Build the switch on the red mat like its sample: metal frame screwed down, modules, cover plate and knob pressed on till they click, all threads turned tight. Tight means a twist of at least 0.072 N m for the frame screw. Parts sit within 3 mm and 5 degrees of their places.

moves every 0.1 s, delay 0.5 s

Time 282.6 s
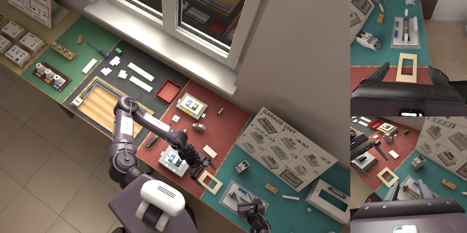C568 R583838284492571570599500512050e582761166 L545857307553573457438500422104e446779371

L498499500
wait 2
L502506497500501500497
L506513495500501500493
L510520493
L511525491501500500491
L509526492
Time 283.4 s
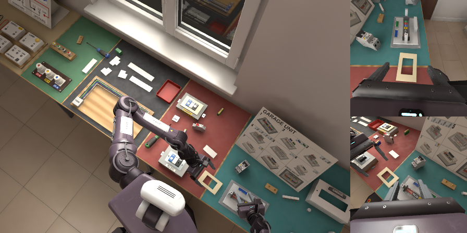C568 R583838284492571570599500512050e582761166 L544857308553573457438500422104e445779371

L505525495500501500500
L501520498
L499514499
L499507500
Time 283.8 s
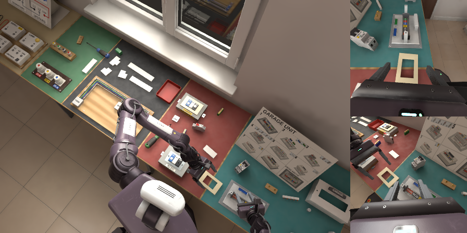C568 R583838284492571570599500512050e582761166 L548864305553573457437500422095e450783370

L499501500
hold
L499499500500500500460
L499499500500500500460
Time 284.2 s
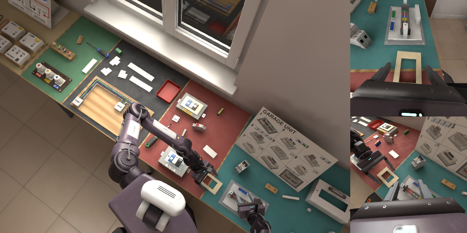C568 R583838284492571570599500512050e582761166 L550874303552573457436500423095e455789367

L499499500500500499460
hold
L499500500500500500460
L499499500500499500490
L499499500500499500490
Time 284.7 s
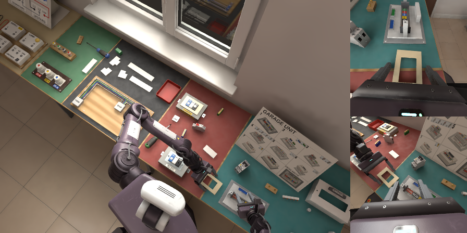C568 R583838284492571570599500512050e582761166 L550875303552574457436500423095e455789367

L499500500500500500490
hold
hold
hold
